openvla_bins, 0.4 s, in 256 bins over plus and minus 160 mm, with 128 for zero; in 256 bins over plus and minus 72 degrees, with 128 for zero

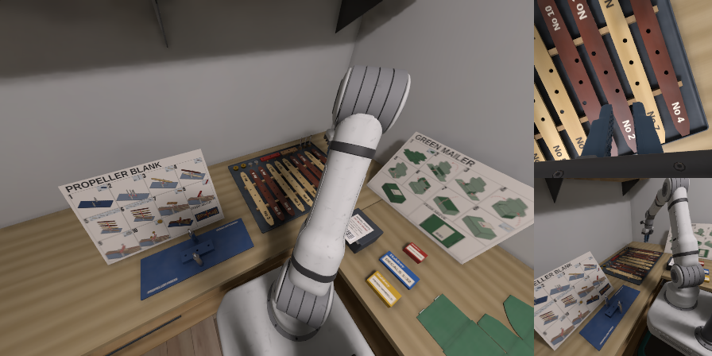R 294 -117 805, -3 58 82, 98 -13 13, 19. Base. Camera 660, 0 -70 -71

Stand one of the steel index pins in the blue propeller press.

96 75 186 135 134 136 45 128 128 128
